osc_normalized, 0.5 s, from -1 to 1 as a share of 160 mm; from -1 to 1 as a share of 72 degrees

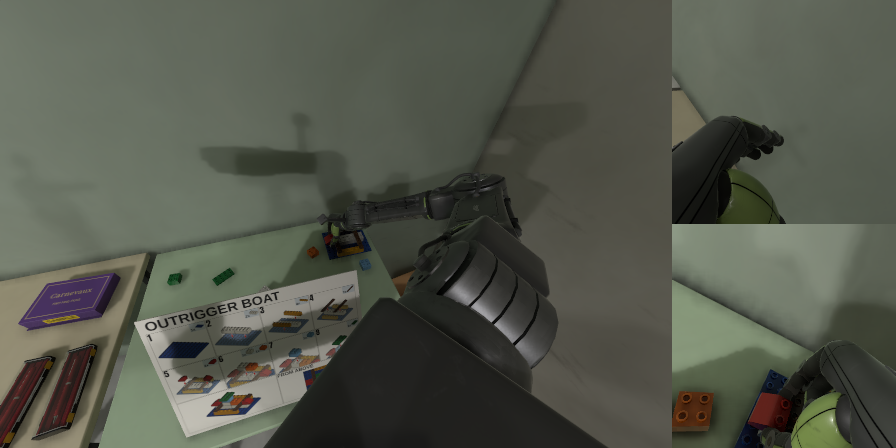R 446 -477 44, 12 19 -97, 82 -57 -1, 15, tips 16 25 124, 15 66 125, 7 45 62, -10 43 56, -22 42 51. L 575 163 556, 41 -84 -37, -89 -45 3, 96, tips 15 12 123, 21 -106 124, 4 -106 125, -13 -107 122, -28 -104 102. Base. Head -50 46. Camera 74 -63 689, 45 -53 -72, -76 -64 0

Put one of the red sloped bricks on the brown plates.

[-0.006, 0.009, -0.037, 0.000, 0.000, 0.000, 1.00, 0.000, 0.000, 0.000, 0.000, 0.000, 0.000, 0.000, 0.000, 0.000, 0.000, 0.000, 0.000, 0.000, 0.000, 0.000, -0.003, 0.006, 0.001, 0.000, 0.000, 0.000, -1.00, 0.000, 0.000, 0.000, 0.000, 0.000, 0.000, 0.000, 0.000, 0.000, 0.000, 0.000, 0.000, 0.000, 0.000, 0.000, 0.000, 0.000, 0.000, 0.000, 0.000]
